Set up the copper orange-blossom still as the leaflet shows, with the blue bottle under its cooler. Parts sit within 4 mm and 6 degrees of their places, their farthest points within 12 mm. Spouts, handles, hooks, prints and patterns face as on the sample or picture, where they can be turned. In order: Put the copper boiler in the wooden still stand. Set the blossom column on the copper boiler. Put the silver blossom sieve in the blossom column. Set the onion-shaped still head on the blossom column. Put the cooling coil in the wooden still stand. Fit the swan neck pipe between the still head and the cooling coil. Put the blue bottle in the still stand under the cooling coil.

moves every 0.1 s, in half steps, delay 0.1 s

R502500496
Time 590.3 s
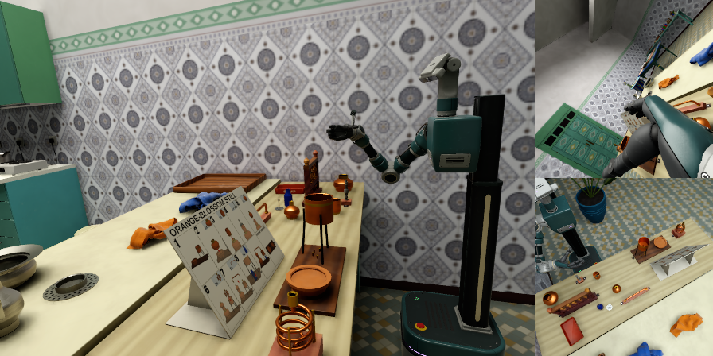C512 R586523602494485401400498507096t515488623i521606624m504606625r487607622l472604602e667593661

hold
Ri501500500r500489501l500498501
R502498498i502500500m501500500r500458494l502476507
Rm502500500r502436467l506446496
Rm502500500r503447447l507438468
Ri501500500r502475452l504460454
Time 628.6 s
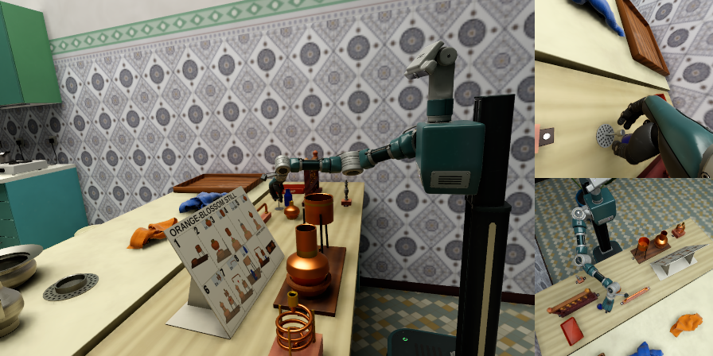C512 R508609622519598511452500588028t515526625i523569626m506568625r490540566l478539560e595564594

Rt500506500i500493500m500495500
Rm500495500
Rt500505500i500493500m500495500
Rt500505500i500493500m500495500
Ri500493500m500495500
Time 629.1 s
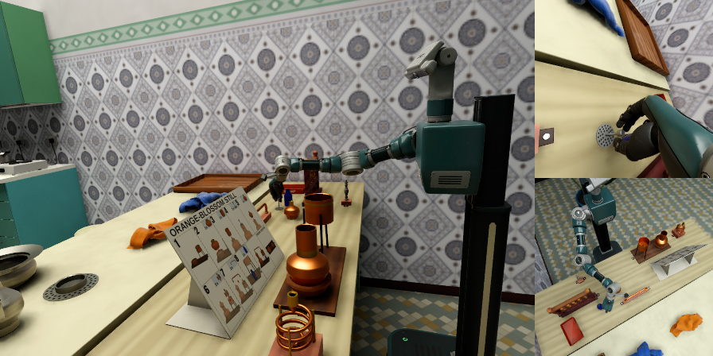C512 R508609622519598511452500588016t515532625i523562626m506563625r490540566l478539560e595564595

Rt499505500i500493499m500494500
Rt499503500i500494499m500494500
Rt500500499i500499500m500497500
Rt501507498i500497499m500497498r500500499l500500499
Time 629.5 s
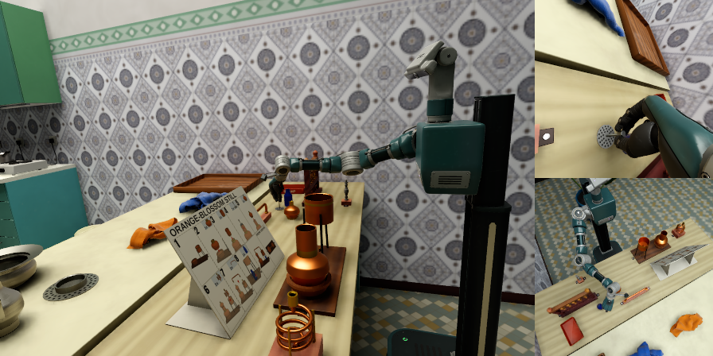C512 R508609622519598511452500588005t515535625i524554626m507557626r490540566l478539560e595564594

Rt502515495i499495498m499495497r500500497l501500497
Rt502520493i498492496m499493495
R500496498t502517494i498493497r500500497
R500476496500498500500t501516494i498493497m500490495r500500497l501500497
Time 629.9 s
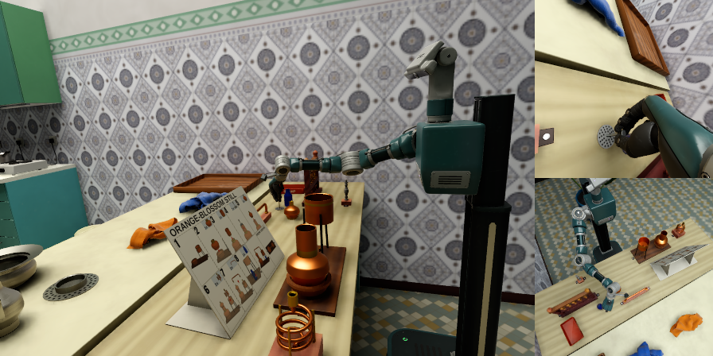C512 R508609622519598511452500588002t516538624i524552625m506557626r490540564l479539558e595564594

R499452490500496500500r500500497
R496426474500490500500r500500497
R490410457500484500500i499494498r500500497l500500498
R487400447500482500500
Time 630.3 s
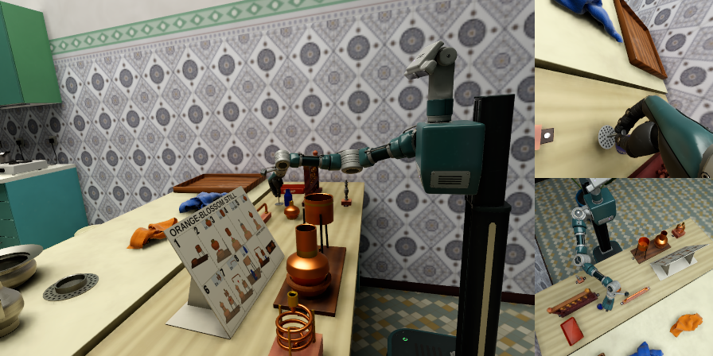C512 R507600620519598511449500586001t516538624i523551625m507557625r491540561l479539555e595561596

R487400445500480498500m499489495r500501497l500500498
R485400445500478498500
R485398445500478500500e479452492
R487398445500480500500i498496498r499501499l500501499e481450490
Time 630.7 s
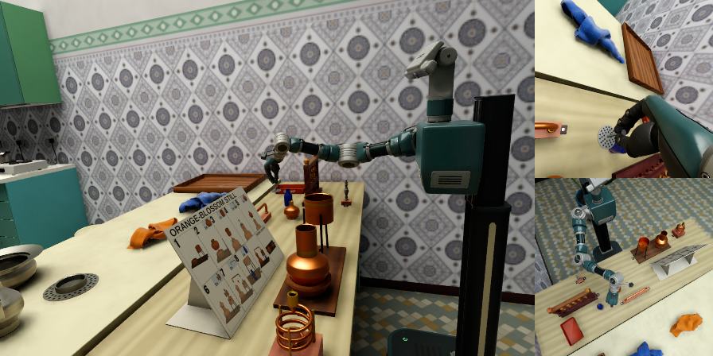C512 R504579610517598514437500578000t516538624i524550625m507557625r491540558l479539553e591554595

R487398445500480500500e476446484
R487402445498480500500
R487406449500480500500r500501499l500501499
R490426459500484500500
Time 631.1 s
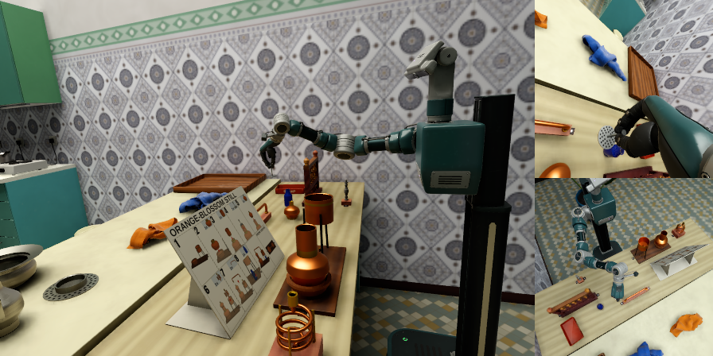C512 R500558599515598516426500567000t516539624i523551624m506557625r490541557l479540552e587542592

R493448470500490500500
R499474484
R501490494500498500500
hold
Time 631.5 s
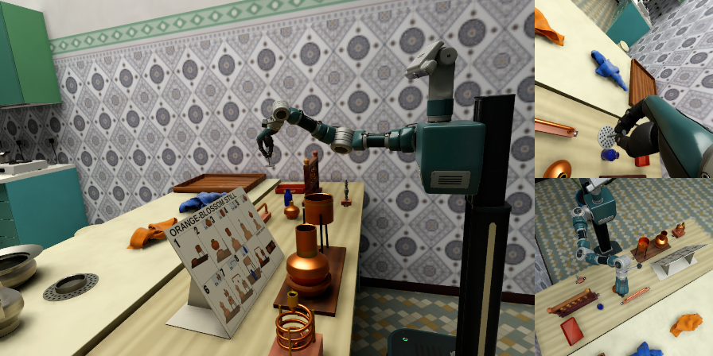C512 R499546592514598517421501561000t516539624i523551624m506557625r490542556l478541551e584536589

hold
hold
B500501500
B498504500
B495509500
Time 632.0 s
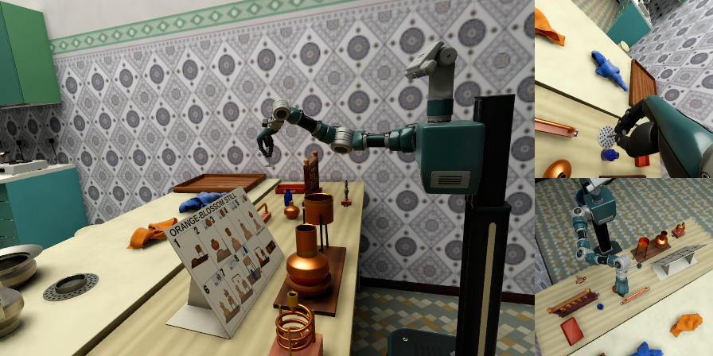C512 R499547592514598517421501561000t516539624i523551624m506557625r490542556l478541551e584536588

Ri499497499m499488494r500501500l500501500 B492515500
B489522500
B486529500
B482534499
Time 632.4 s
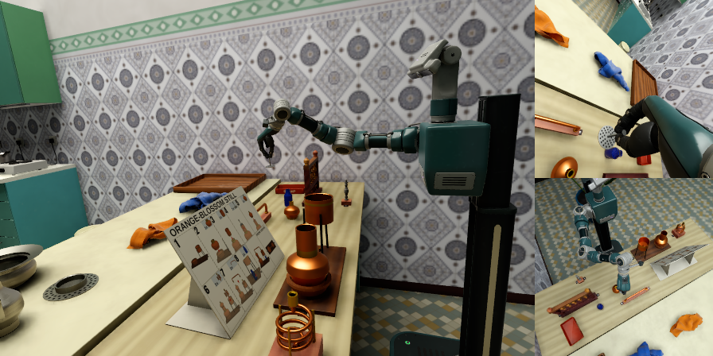C512 R499547586514598517421501561000t516539624i524551625m506557625r490542556l478542551e584536582

B480539499
B477544499
Rt500514495 B475549499
B473553499
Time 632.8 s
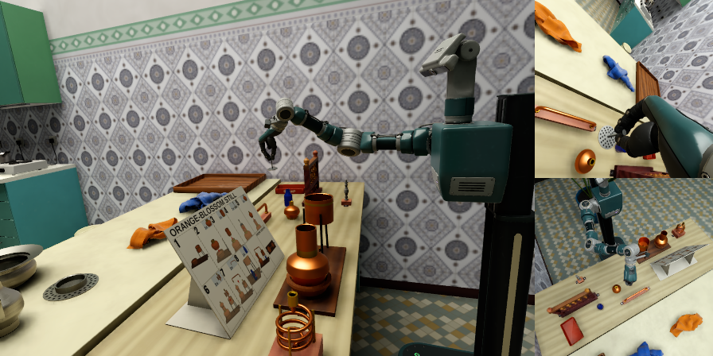C512 R502546568514598517421501561000t516539624i524551625m506557625r490543556l478542551e586536564

B472557499
B470560500
B468562499
B467564499
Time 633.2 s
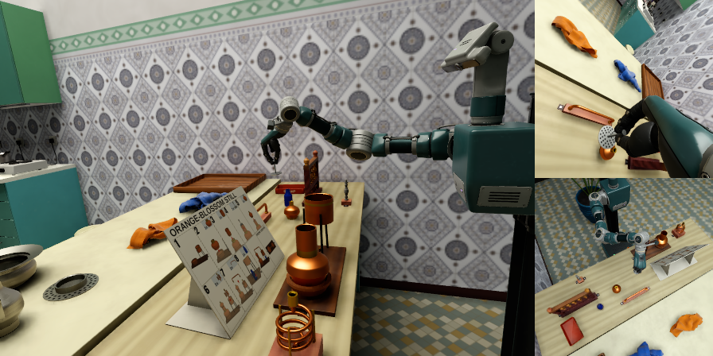C512 R504547538514598517421501561000t516539624i523551625m506557625r490543556l478542551e590536530

B467565499
B467566499
B467566499
B467565499
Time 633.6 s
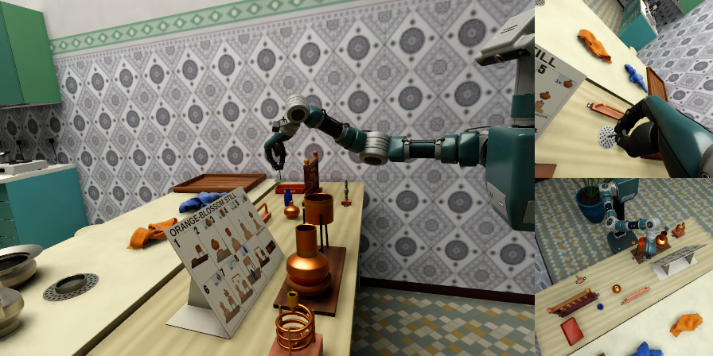C512 R508546511514598517421501561000t516539624i523551625m506557625r490543556l478542551e592536507

B467564499
B468562499
B470559499
B472556499
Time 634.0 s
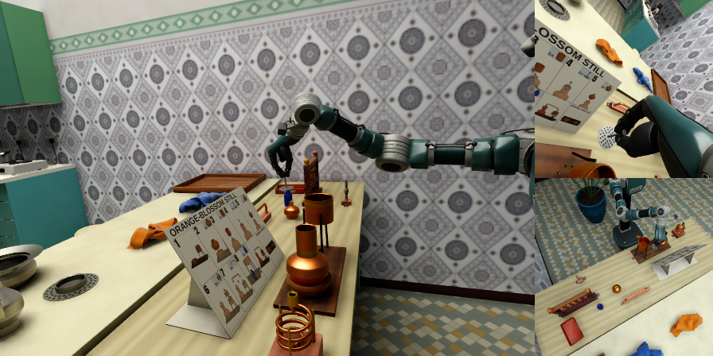C512 R511546481514598517421501562000t516539624i523551625m506557625r490543556l478542551e596536477

B473552499
Rt499514495m499487493 B475548499
B478544500
B481539499
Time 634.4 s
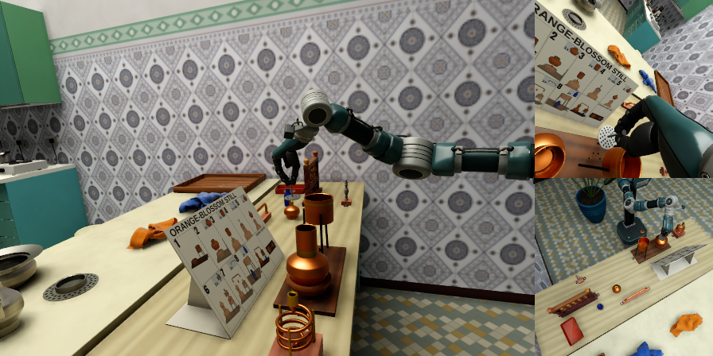C512 R513547456514598517421501562000t515539624i523551625m506557625r490543556l478542551e598536452

B483533499
B486527499
B489521500
B493515500
